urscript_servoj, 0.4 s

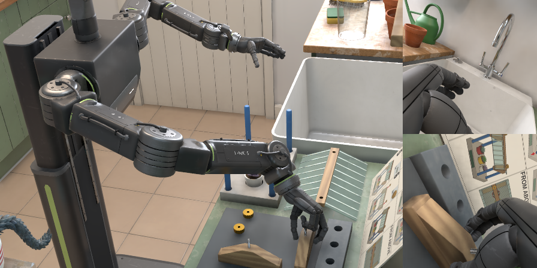R joints 86 27 -112 73 44 -68 58, 659 -227 55, -1 -50 -87, 100 -2 0, 35, tips 13 16 105, 20 63 106, 5 63 106, -8 34 55, -18 33 50. L joints 94 112 -114 131 -9 -19 158, 447 396 206, 70 -58 -43, -68 -73 -12, 81, tips 13 10 103, 18 -89 104, 3 -90 105, -11 -90 102, -24 -88 86. Torso joints 717. Base. Camera 820 -1308 1043, -29 79 -53, 95 29 -8
servoj([1.5085, 0.4647, -1.9512, 1.2764, 0.7593, -1.1792, 1.0086]) # right
rq_move(145) # right
set_thumb([0.013, 0.016, 0.105]) # right
set_index([0.020, 0.063, 0.106]) # right
set_middle([0.005, 0.063, 0.106]) # right
set_ring([-0.008, 0.034, 0.055]) # right
set_little([-0.018, 0.033, 0.050]) # right
servoj([1.6436, 1.9500, -1.9943, 2.2785, -0.1543, -0.3320, 2.7508]) # left
rq_move(0) # left
set_thumb([0.013, 0.010, 0.103]) # left
set_index([0.018, -0.089, 0.104]) # left
set_middle([0.003, -0.090, 0.105]) # left
set_ring([-0.011, -0.090, 0.102]) # left
set_little([-0.024, -0.088, 0.086]) # left
set_torso([0.717])
set_base([0.000, 0.000, 0.0000])

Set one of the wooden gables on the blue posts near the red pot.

servoj([1.5043, 0.4642, -1.9523, 1.2739, 0.7581, -1.1765, 1.0096]) # right
rq_move(228) # right
set_thumb([0.013, 0.024, 0.104]) # right
set_index([0.020, 0.056, 0.106]) # right
set_middle([0.005, 0.057, 0.105]) # right
set_ring([-0.008, 0.033, 0.055]) # right
servoj([1.6424, 1.9480, -1.9927, 2.2779, -0.1524, -0.3331, 2.7501]) # left
